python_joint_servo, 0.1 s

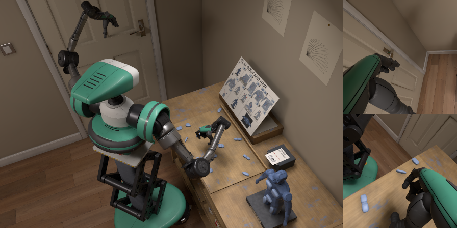R joints -19 48 15 108 85 -91 -67, 279 -342 103, -22 0 -98, 25 97 -6, 35, tips 15 12 111, 15 81 112, 6 44 75, -10 40 66, -22 39 59. L joints 106 57 -46 96 79 -115 32, 431 306 629, 0 0 -100, -100 0 0, 96, tips 15 12 123, 21 -106 124, 4 -106 125, -13 -107 122, -28 -104 102. Torso joints 331. Base. Camera -758 -822 1633, 56 37 -74, 47 -88 -9
right.servo_j([-0.330, 0.838, 0.265, 1.882, 1.488, -1.581, -1.172])
right.gripper.move(0.035)
right.move_thumb(0.015, 0.012, 0.111)
right.move_index(0.015, 0.081, 0.112)
right.move_middle(0.006, 0.044, 0.075)
right.move_ring(-0.010, 0.040, 0.066)
right.move_little(-0.022, 0.039, 0.059)
left.servo_j([1.856, 0.995, -0.805, 1.677, 1.381, -2.002, 0.556])
left.gripper.move(0.096)
left.move_thumb(0.015, 0.012, 0.123)
left.move_index(0.021, -0.106, 0.124)
left.move_middle(0.004, -0.106, 0.125)
left.move_ring(-0.013, -0.107, 0.122)
left.move_little(-0.028, -0.104, 0.102)
torso.move(0.331)
base.move(0.000, 0.000, 0.000)

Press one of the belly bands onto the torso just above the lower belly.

right.servo_j([-0.374, 0.852, 0.223, 1.902, 1.484, -1.599, -1.447])
right.move_thumb(0.015, 0.013, 0.110)
right.move_middle(0.007, 0.044, 0.075)
right.move_ring(-0.010, 0.041, 0.066)
right.move_little(-0.021, 0.039, 0.059)
